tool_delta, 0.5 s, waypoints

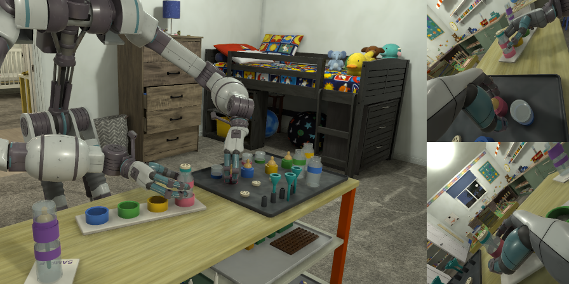R -75 434 1078, 97 24 9, 9 0 -100, 60, tips 22 18 153, 30 99 155, 6 99 155. L 79 475 1286, -1 100 0, 6 0 100, 63, tips 21 -16 153, 30 -99 155, 5 -100 154. Base. Camera 509, 1 27 96, 100 -4 0

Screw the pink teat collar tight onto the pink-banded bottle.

R500500500500500500503t500498500i500502500m500501500 L500500503500499500491t500495500i500505500m500505500 B500500500
